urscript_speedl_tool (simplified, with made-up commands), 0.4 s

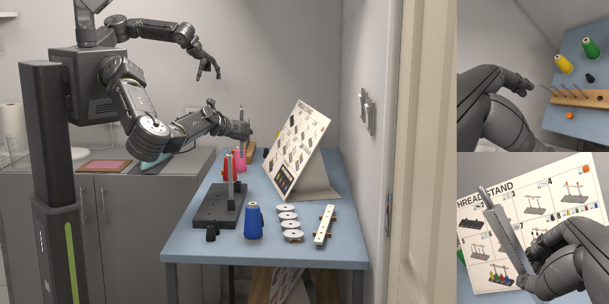R 35 385 1713, 10 47 87, 99 1 -12, 7, tips 13 28 104, 20 47 105, 7 47 105, -8 34 48, -18 33 44. L -87 244 2104, 0 100 0, -81 0 -59, 81, tips 13 11 103, 20 -89 104, 5 -90 105, -8 -34 55, -18 -32 50. Base. Camera 1449, -1 25 97, 100 3 0

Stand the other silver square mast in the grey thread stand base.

right: speedl(in_tool([-0.123, -0.016, -0.125, -0.01, -0.01, 0.00]), a=5)
right: rq_move(255)
right: set_thumb([0.000, 0.000, 0.000])
right: set_index([0.000, 0.000, 0.000])
right: set_middle([0.000, 0.000, 0.000])
right: set_ring([0.000, 0.000, 0.000])
right: set_little([0.000, 0.000, 0.000])
left: speedl(in_tool([0.000, 0.000, 0.000, 0.00, 0.00, 0.00]), a=5)
left: rq_move(0)
left: set_thumb([0.000, 0.000, 0.000])
left: set_index([0.000, 0.000, 0.000])
left: set_middle([0.000, 0.000, 0.000])
left: set_ring([0.000, 0.000, 0.000])
left: set_little([0.000, 0.000, 0.000])
set_base([0.000, 0.000, 0.000])
